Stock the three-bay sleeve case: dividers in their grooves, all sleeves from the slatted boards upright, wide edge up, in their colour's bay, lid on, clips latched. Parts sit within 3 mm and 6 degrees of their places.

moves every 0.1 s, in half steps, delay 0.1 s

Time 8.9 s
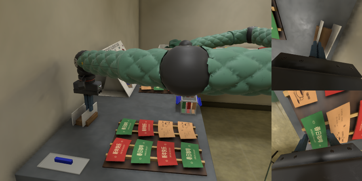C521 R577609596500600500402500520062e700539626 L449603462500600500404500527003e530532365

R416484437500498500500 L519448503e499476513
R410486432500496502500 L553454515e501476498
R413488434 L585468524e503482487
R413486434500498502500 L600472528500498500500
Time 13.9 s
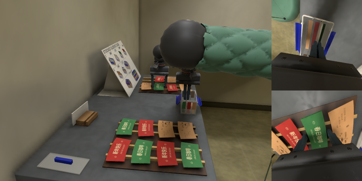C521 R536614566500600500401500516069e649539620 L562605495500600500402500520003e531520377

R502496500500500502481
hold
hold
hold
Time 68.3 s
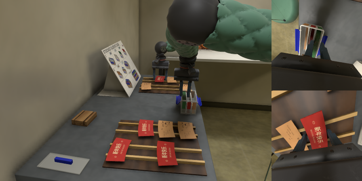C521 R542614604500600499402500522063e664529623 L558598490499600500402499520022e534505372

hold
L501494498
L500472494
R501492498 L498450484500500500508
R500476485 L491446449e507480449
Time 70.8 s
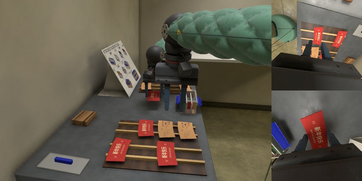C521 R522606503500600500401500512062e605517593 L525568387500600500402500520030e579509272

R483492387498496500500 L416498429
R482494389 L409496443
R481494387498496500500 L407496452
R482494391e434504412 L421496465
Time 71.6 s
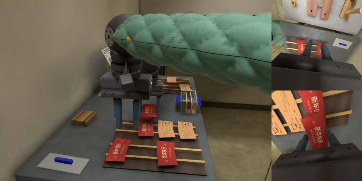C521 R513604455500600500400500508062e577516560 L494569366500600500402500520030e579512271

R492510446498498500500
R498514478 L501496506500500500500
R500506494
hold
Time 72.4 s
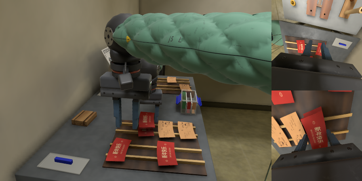C521 R511607442500600500400500506062e571518550 L494568366500600500402500520030e579512271

L502496501
R503498503 L503496503
R504498507 L503496505
L503496505
hold
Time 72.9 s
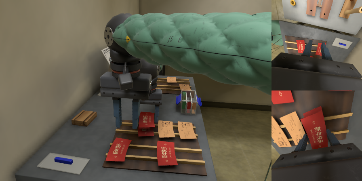C521 R511607443500600500400500506062e571518550 L494569366500600500402500520030e578512272

hold
R498508492 L502496501
R496518485
R498524484
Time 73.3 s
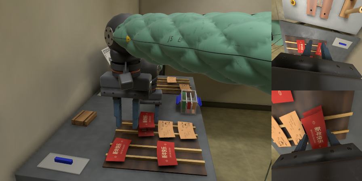C521 R510607443500600500400500506062e571519550 L494568366500600500402500520030e578512272

R499520490
R500510498
R500500502500500500510
R502496501500500500507
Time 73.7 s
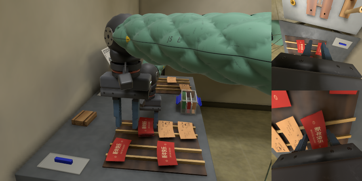C521 R509612440500600500400500506062e569522547 L494568366500600500402500520030e578512272

hold
hold
R502498501
R502504501
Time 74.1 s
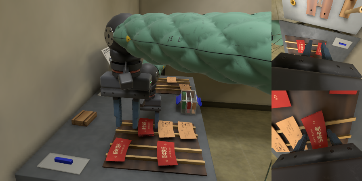C521 R510612440500600500400500506069e569522547 L494568366500600500402500520030e578512272

R502508501
R502506501
hold
hold
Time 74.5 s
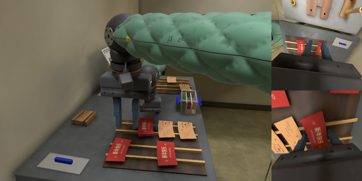C521 R510614440500600500400500506069e569523547 L494568366500600500402500520030e578512272

R502496501500500500481
hold
hold
hold
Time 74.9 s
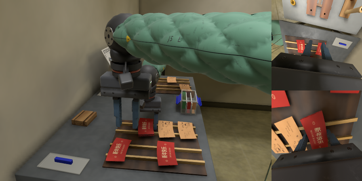C521 R510614440500600500400500506063e569523547 L494568366500600500402500520030e578512272

R499486496500502500500
R493466487
R477458467500504500500
R459468438500506502500
R445482415500508502500e463508396
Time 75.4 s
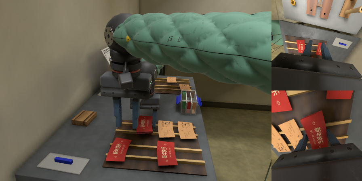C521 R506608435500600500400500509063e566521539 L494568366500600500402500520030e579512272

R440486410500508500500
R439484408500508500500
R443484414499508502500
R452490428499508502500
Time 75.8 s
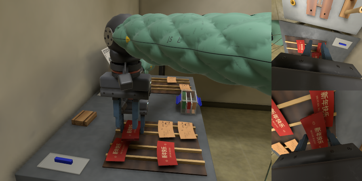C521 R494606419501600500401501514063e561522523 L494569366500600500402500520030e578512272

R466504449
R480512470500502502500
R493508489
R500502500
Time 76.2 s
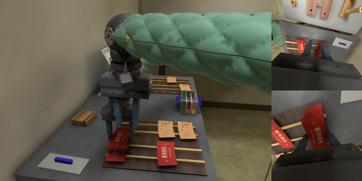C521 R486607407501600500402501517063e558525509 L494568367500600500402500520030e578512272

hold
hold
hold
R500506492
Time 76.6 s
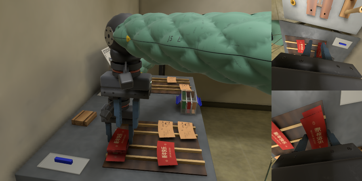C521 R486607407500600500402500517063e558525509 L494568366500600500402500520030e578512272

R496514485
R496520485
R499520490498500500500
hold
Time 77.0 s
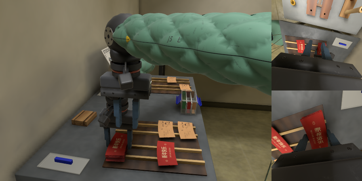C521 R485612404500600500402500517063e557528505 L494569366500600500402500520030e578512272

R502500501500502500510
R502496501500500500506
hold
hold
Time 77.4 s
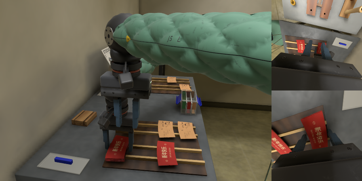C521 R485612404500600500402500517069e557529505 L494568366500600500402500520030e578512272

hold
R502502501
R503508503
hold
R500500502
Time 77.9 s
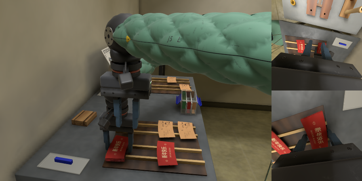C521 R485614404500600500402500517069e557529505 L494568366500600500402500520030e578512272

R502496500500500502481
hold
hold
hold
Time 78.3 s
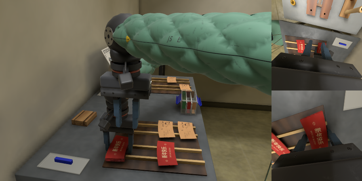C521 R485614404500600500402500517063e557529505 L494568366500600500402500520030e578512272

R502494501
R513476501
R527458501
R560460501500496500500
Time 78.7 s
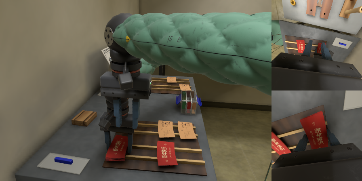C521 R486612404500600500402500517063e557528506 L494569366500600500402500520030e578512272

R593476499500494498500
R609484499500492498500e506484530
R611486498500492498500e507480527
R613486496500492500500
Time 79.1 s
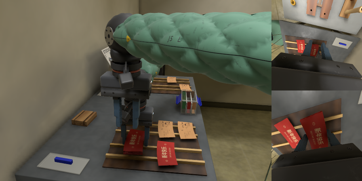C521 R504606403500600500401500513063e559520515 L494568367500600500402500520030e578512272

R607488497500494500500
R584498497500496498500
R554508501
R525510500500498498500
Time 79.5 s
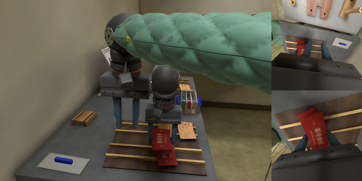C521 R523605402500600499400500509063e561517519 L494568366500600500402500520030e578512272

R510508499
hold
R502498501
hold
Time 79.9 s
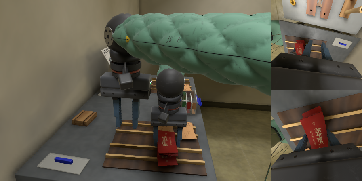C521 R525607402500600499400500509063e560518519 L494569366500600500402500520030e578512272

hold
hold
R500506492
R500516484502498500500
R500522485
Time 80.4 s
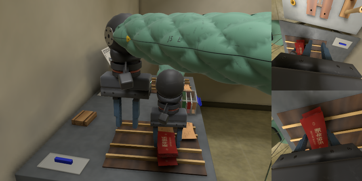C521 R525608401500600499400500509063e560518519 L494568367500600500402500520030e578512272

R500520492
R501510498499500502500
R502502501499500502510
R502498501500500500506
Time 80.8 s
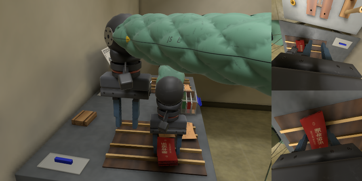C521 R525612399500600500400500508063e559521515 L494568366500600500402500520030e578512272

hold
hold
hold
R500502502
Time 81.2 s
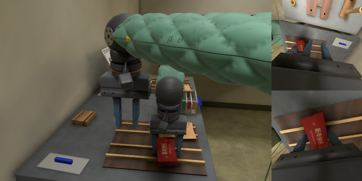C521 R525612399501600500400500508069e559521515 L494568366500600500402500520030e578512272

R502506501
R502506501
hold
hold
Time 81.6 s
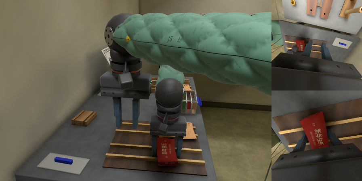C521 R525614399500600500400500508069e559522515 L494568366500600500402500520030e578512272

R502496501500500502481
hold
hold
hold
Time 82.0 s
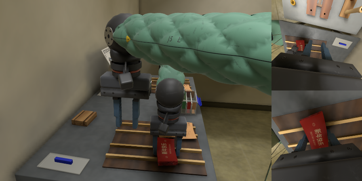C521 R525614399500600500400500508063e559522515 L494568366500600500402500520030e578512272

L503496505
L509496527499500494500e475490523
R503494503 L513496552499498490500e457484542
R501476510499500502500 L518496580498496484500e443480558
R502456522500500508500 L522498595497496480500e434484571
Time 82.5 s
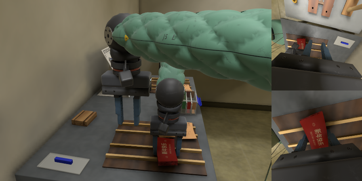C521 R525613399500600501400500508063e559521516 L496568373505600499402505519030e572509278

R503450551501500518500 L524494603496498478500e431482578
R502454580501500529500 L525494607498498478500e429488584
R502460597503500534500 L525494605499496480500e435492583
R503462598503500536500 L525496605496496478500e434496589
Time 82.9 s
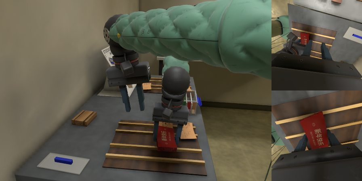C521 R525604411484599501402484508063e565509529 L500568395520598497404521516030e560504294

R502462595503500534500 L526496603496496478500e438498590
R502462595503500534500 L524496603498496478500e441504592
R503458598503500536500 L525496605498496478500e442508595
R503458598503500536500 L525494605498496478500e445510599
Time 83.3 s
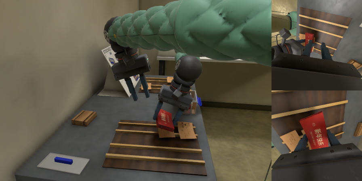C521 R525598429462593503408462507063e572500542 L505568413534594496407534513030e551503308

R503458598503502536500 L525494605498496478500e449512600
R504458598503502536500 L525496605498496478500e450518604
R503460594503500534500 L524494603497496480500e456518602
R503460592503500534500 L525494605496496478500e459522606
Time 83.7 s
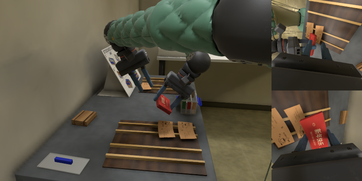C521 R526590449440580505421440506063e583494559 L510568435549587495413549510030e542504326

R505466575501500529500 L526498603498496478500e464524602
R504472555501500520500 L526500594499496480500e469528595
R503486528501500510500 L531512564499498488500e478530566
R502494510501502504500 L531522531500498494500e486532533
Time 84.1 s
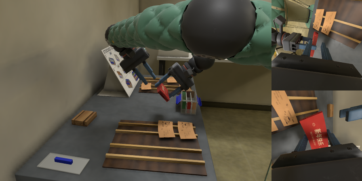C521 R526583466424565506435424505063e594493573 L516568458563578494423563506030e535507348

R501498498 L523518509e492520517
R501496496 Le495512512
L501498498500500500500
hold
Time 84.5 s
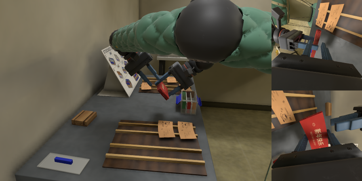C521 R526582467424564507436424505063e594493573 L520571461564577495424564506030e535509349

hold
hold
hold
R501498498
R501498496 L501498496
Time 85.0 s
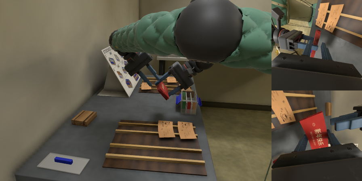C521 R526583467424564507436424505063e594493573 L519571461564576494424564506030e535509349

hold
hold
hold
L515508502
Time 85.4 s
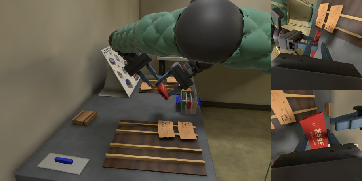C521 R526583466424565507436424505063e593493573 L519571460564576495424564506030e535509348

L525518502502502500500
L527524501
L520518499
L513508501
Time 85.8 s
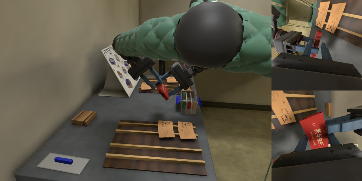C521 R526583466424565507436424505063e593493573 L524576460564576495424565507030e535511347

L506502500
hold
L502498500500500500470
hold
hold
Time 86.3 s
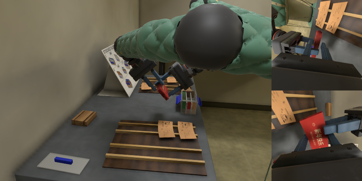C521 R526583466424564507436424505063e593493573 L524576460564576495424565507024e535512347

hold
hold
hold
hold
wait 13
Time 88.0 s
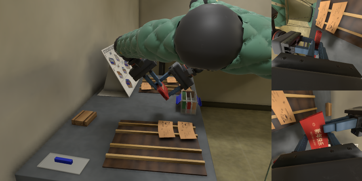C521 R526583466424565506436424506063e593493573 L524576460564576495424564507013e535512347

hold
hold
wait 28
R502498500500500502511
hold
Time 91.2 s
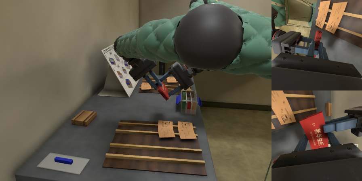C521 R526583466424564507436423506063e593493573 L524576460564576495424564507013e535512347

hold
hold
R506494499
R522480498
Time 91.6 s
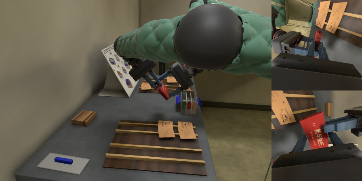C521 R526583466423564507436423505074e593493573 L524576460564576495424565507014e535512347

R537464501500500498500
R540454521500500494500 L504496499
R530452546499500488495e558472549
R509464574499498482500e575482567
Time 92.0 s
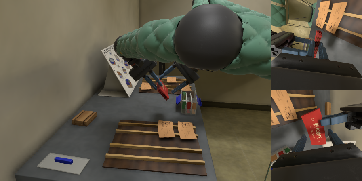C521 R533575470426567506433426506074e601487579 L524576460564576495424565507014e535512347

R489476596498498478500e583494576
R480490606498500476500e579510573
R480498606498500476500e572512564 L505498503500500502500
R477504605498500476500 L519500512501502510500
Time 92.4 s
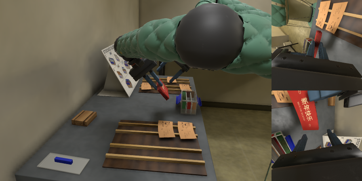C521 R530572491438579505422438506069e619486594 L524576461564577495424564507014e535512347

R479512602500500475500 L539500525503504520500e499482521
R482518600500500475500 L560502540504504530500e502468524
R482526600500500475500 L573502550505504536500e503462528
R482534598498500476500 L578504554506506538500e503460536
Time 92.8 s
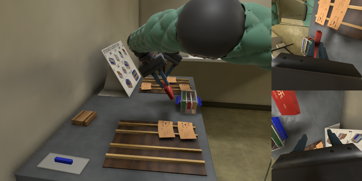C521 R527576510451587504413451506069e629489601 L534577467551586495415551510014e535507348

R481542596498500476500 L576502555506506538500e505456544
R481546594500500475500 L578504554506506538500e507452552
R481546594500500475500 L578502554506506540500
R483544593500500477500 L578500554506506540500
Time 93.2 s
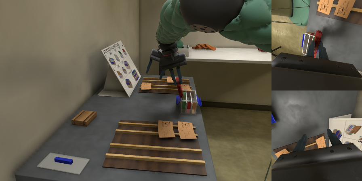C521 R523585531468595502406468507069e634496606 L550579479526597497405526516014e537496356

R483544593500500477500e491550513 L573502551505506536500
R482542591500500477500e484560510 L557510537505504528500
R483544593500500475500e478552504 L537518524503504518500
R482544591500500475500e474538496 L517516508502502508500
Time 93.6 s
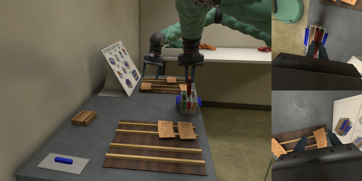C521 R519595551484599501402484507069e635505610 L563581488502600500402502520014e541484370

R481542587500500477500e469530491 L506508500
R487538563500500484500e471526491
R495530538499500490500
R500518516
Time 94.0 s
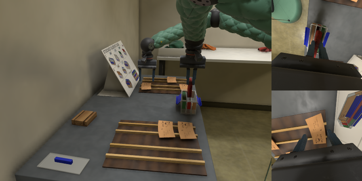C521 R516604567499600499400499507069e631511609 L564583489500600500402500520014e541483373

R501508504
hold
hold
hold
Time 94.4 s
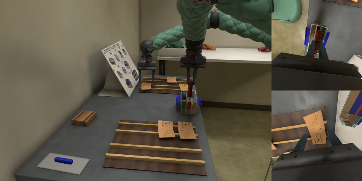C521 R516607568500600499400500507069e630512609 L564583489500600500402500520014e541483373

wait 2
R501494498
hold
L501498498
hold
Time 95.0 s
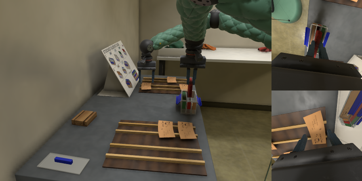C521 R516606568500600499400500507069e630512609 L564583489500600500402500520014e541483373

hold
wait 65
R502514500 L501504496500498500500
R502530500502500500500 L499510494
R502536500 L499516496
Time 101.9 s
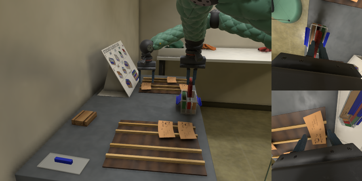C521 R516609568500600500400500507069e629514609 L564584489500600500402500519014e541484373

R501526498 L501518498
R502514500 L503520497
R502502500500500500481 L503524497e493518514
R501494498 L501534498
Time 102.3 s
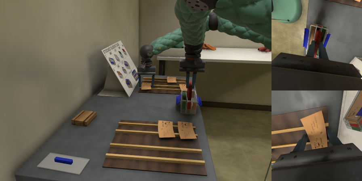C521 R516614569500600500400500507069e629515609 L564588488501600500402501519014e540486373

L501544498
L501544498
L502536500
L502518500
